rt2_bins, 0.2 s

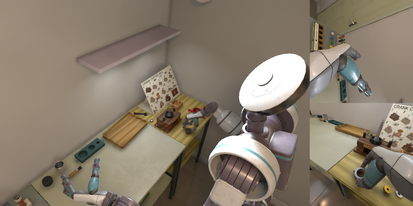R 485 -331 830, -8 37 -93, 97 22 0, 28, tips 21 24 153, 22 89 155, 9 55 81. L 540 542 1251, 88 -47 11, -47 -80 36, 119, tips 21 14 152, 30 -130 154, 6 -130 154. Base. Camera 38 754 2001, 46 -63 -63, -79 -62 4

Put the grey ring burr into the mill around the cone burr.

0 130 128 141 128 128 116 227 128 128 128 128 128 128 128 129 127 128 128 128 128 128 128 0 128 128 128 128 128 128 128 128 128 128 128 128
